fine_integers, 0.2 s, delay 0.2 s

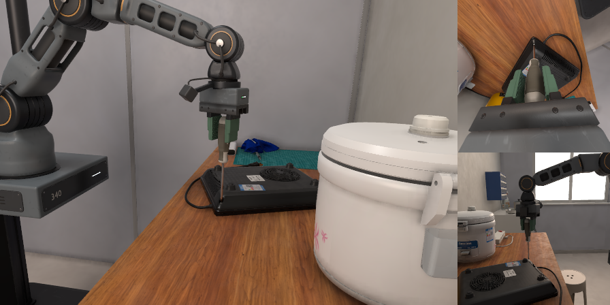R 594 -30 192, 0 2 -100, -92 40 0, 32. Camera 700 -672 313, -14 96 -24, 99 15 4
59404,-2984,19229,-17181,26121,230,3167

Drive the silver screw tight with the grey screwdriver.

59318,-3094,18819,-2801,31161,182,0
